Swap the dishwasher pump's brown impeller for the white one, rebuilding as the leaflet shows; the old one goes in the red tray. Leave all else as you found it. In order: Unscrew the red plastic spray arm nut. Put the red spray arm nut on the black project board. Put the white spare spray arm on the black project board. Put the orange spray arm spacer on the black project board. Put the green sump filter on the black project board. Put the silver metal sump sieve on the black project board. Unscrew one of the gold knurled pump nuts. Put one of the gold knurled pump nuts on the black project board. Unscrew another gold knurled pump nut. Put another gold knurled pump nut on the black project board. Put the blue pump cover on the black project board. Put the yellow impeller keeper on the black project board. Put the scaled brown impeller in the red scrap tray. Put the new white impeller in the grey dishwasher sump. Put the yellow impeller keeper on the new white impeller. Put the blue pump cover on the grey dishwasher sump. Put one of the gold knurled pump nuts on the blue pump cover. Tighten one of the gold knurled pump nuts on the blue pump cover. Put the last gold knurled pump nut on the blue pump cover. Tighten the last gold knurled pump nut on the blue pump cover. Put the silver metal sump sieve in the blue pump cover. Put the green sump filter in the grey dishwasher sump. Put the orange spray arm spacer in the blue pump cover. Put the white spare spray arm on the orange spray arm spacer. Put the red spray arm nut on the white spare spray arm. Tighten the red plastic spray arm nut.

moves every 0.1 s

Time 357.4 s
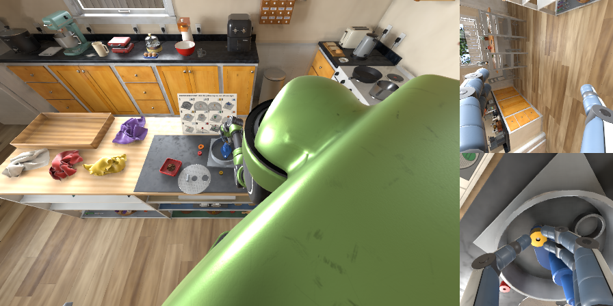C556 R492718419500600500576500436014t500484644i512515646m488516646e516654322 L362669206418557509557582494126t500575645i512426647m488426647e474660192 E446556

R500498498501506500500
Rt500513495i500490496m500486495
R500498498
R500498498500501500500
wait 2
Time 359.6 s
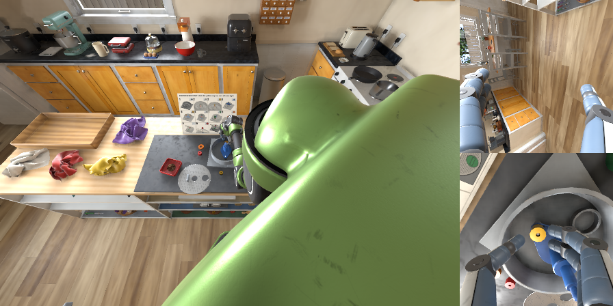C556 R492714419500600500573500431032t500475646i512525646m488524647e516655321 L362669206418557509557582494126t500575645i512426647m488426647e475660193 E446556

R500449494500492500500
R499449485500487500500
R496460471500483500500
R494476454499479500500
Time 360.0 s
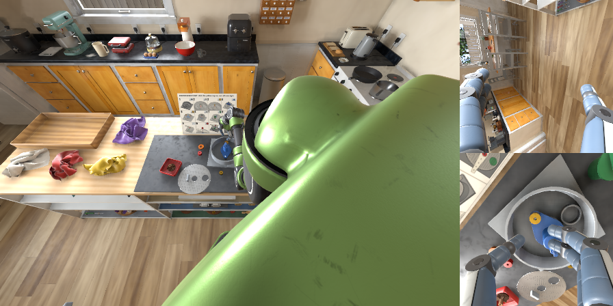C556 R491698415500600501581500441032t500475646i512525646m488524647e516655319 L362669206418557509557582494126t500575645i512426647m488426647e475660193 E446556

R491493441499477500500
R490506433499475500500
R490515431499474500500
R490520431499474500500
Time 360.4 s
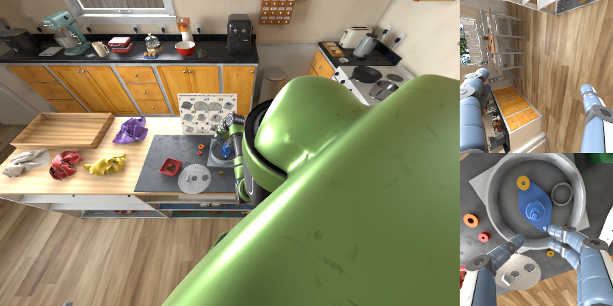C556 R488698396500600501593500464032t500475646i512525646m488524647e517660305 L362669206418557509557582494126t500575645i512426647m488426647e475660193 E446556

R490524432499474500500
R490527434499475500500
R491532439499475501500
R493538447500476501500
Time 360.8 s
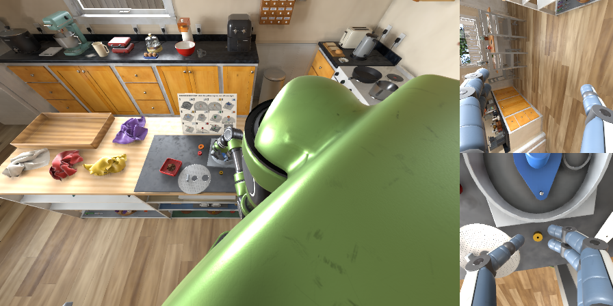C556 R485705377501600500599499489032t500475646i512525646m488524647e520662289 L362669206418557509557582494126t500575645i512426647m488426647e474661193 E446556

R495540461500480501500
R497536476499486500500
R499526489499492500500
R500515496
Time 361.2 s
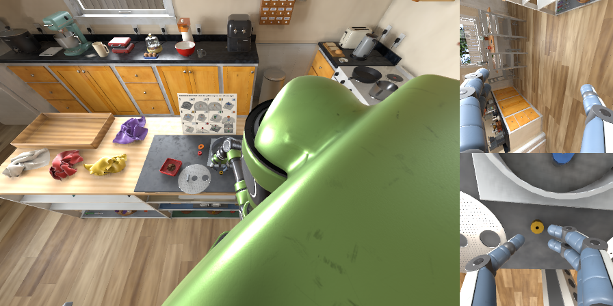C556 R483717365500600500599500511032t500475646i512525646m488524647e521662283 L362669206418557509557582494126t500575645i512426647m488426647e474661193 E446556

hold
hold
hold
hold
